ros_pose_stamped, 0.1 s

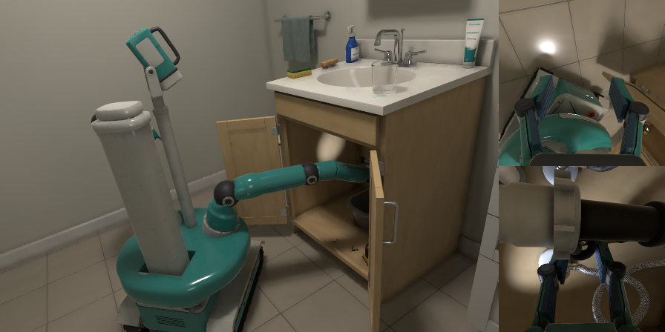R 512 -847 518, 91 -37 19, -11 24 97, 32. L 445 305 554, 21 -24 -95, 53 -79 32, 65. Camera -986 -673 1185, 85 30 -43, 26 -96 -14
right_pose: {position: {x: 0.5124, y: -0.8469, z: 0.5176}, orientation: {x: 0.493, y: 0.401, z: 0.371, w: 0.677}}
right_gripper: {position: 0.0318}
left_pose: {position: {x: 0.4447, y: 0.3053, z: 0.5543}, orientation: {x: 0.943, y: 0.289, z: 0.066, w: 0.150}}
left_gripper: {position: 0.0655}

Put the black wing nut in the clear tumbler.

right_pose: {position: {x: 0.4998, y: -0.8470, z: 0.5216}, orientation: {x: 0.512, y: 0.422, z: 0.390, w: 0.639}}
right_gripper: {position: 0.0000}
left_pose: {position: {x: 0.4446, y: 0.3053, z: 0.5544}, orientation: {x: 0.943, y: 0.289, z: 0.066, w: 0.150}}
